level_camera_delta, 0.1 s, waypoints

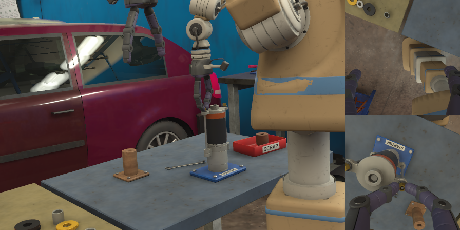R 81 239 1311, 0 100 0, -51 0 -86, 6, tips 0 -12 146, 0 11 146. L -62 44 927, 0 100 0, 44 0 90, 126, tips 0 75 146, 0 -74 147. Base. Camera 470, -1 19 98, 100 7 0

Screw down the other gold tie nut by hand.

R500500500500571500494t500510495i500486493 L500500500500500500500 B500500500
